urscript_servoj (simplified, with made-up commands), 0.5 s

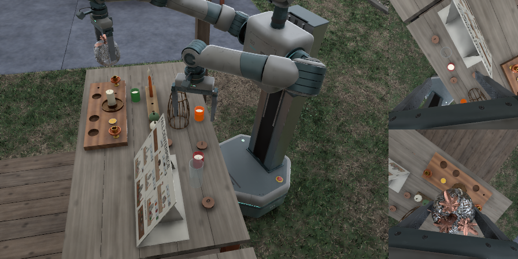R joints 114 32 -101 54 -74 102 -164, 756 -307 362, 1 0 -100, 10 -99 0, 114. L joints 127 33 -112 97 -61 87 -75, 605 220 319, 0 0 -100, 75 -67 0, 128. Torso joints 685. Base. Camera 1047 945 1065, -37 -61 -70, -86 51 2
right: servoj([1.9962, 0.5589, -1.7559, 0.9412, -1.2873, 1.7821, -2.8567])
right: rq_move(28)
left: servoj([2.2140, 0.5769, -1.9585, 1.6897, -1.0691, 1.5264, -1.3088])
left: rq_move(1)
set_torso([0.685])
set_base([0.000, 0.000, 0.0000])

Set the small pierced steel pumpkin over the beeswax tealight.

right: servoj([2.0089, 0.5763, -1.7528, 0.9912, -1.2840, 1.7795, -2.8235])
right: rq_move(48)
left: servoj([2.2247, 0.5948, -1.9578, 1.7192, -1.0707, 1.5227, -1.2982])
set_base([0.001, -0.060, 0.1825])
